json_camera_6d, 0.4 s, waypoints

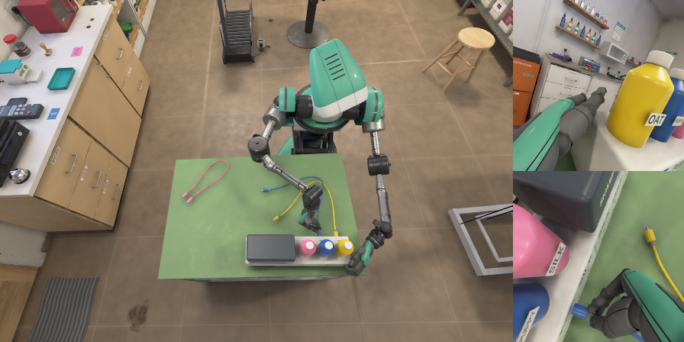R 263 256 1053, 65 64 41, -70 30 65, 1, tips 10 33 125, 23 46 124, 7 51 126, -10 41 62, -21 40 56. L 355 364 997, -89 25 38, 9 -73 68, 0, tips 64 -96 80, 23 -84 105, 4 -84 111, -13 -79 105, -32 -69 91. Base. Camera 1120, -6 -45 -89
{"right": {"position": [0.263, 0.256, 1.053], "rotation": [-0.291, 0.712, -0.639, -0.702, 0.295, 0.648], "gripper": 0.001, "thumb": [0.010, 0.033, 0.125], "index": [0.023, 0.046, 0.124], "middle": [0.007, 0.051, 0.126], "ring": [-0.010, 0.041, 0.062], "little": [-0.021, 0.040, 0.056]}, "left": {"position": [0.355, 0.364, 0.997], "rotation": [-0.448, -0.639, -0.625, 0.087, -0.727, 0.681], "gripper": 0.000, "thumb": [0.064, -0.096, 0.080], "index": [0.023, -0.084, 0.105], "middle": [0.004, -0.084, 0.111], "ring": [-0.013, -0.079, 0.105], "little": [-0.032, -0.069, 0.091]}, "base": [0.000, 0.000, 0.000]}

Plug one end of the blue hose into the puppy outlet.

{"right": {"position": [0.265, 0.265, 1.049], "rotation": [-0.291, 0.706, -0.645, -0.702, 0.300, 0.646], "gripper": 0.000, "thumb": [0.016, 0.047, 0.122], "index": [0.022, 0.046, 0.125], "middle": [0.006, 0.046, 0.124], "ring": [-0.010, 0.041, 0.062], "little": [-0.021, 0.040, 0.055]}, "left": {"position": [0.355, 0.358, 1.004], "rotation": [-0.444, -0.640, -0.627, 0.084, -0.727, 0.682], "gripper": 0.000, "thumb": [0.065, -0.095, 0.080], "index": [0.023, -0.072, 0.102], "middle": [0.005, -0.085, 0.112], "ring": [-0.014, -0.079, 0.105], "little": [-0.032, -0.069, 0.091]}, "base": [0.000, 0.000, 0.000]}
